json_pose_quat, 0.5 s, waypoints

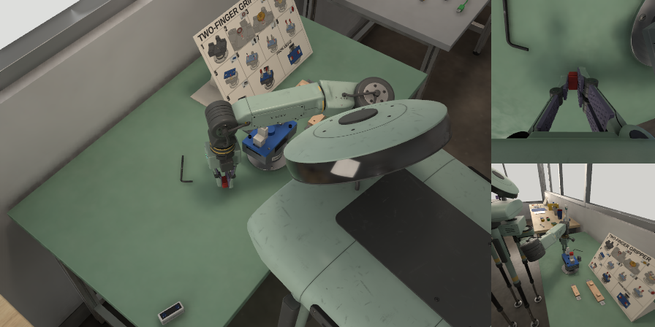R 528 -14 44, 1 0 -100, -42 -91 -1, 14. Base. Camera -106 454 1173, 45 -39 -80, -65 -76 0
{"arm": {"position": [0.528, -0.014, 0.044], "rotation": [0.002, -0.977, 0.212, -0.004], "gripper": 0.014}, "base": [0.000, 0.000, 0.000]}

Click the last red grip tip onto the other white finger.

{"arm": {"position": [0.530, -0.101, 0.189], "rotation": [0.001, -1.000, -0.021, 0.001], "gripper": 0.000}}
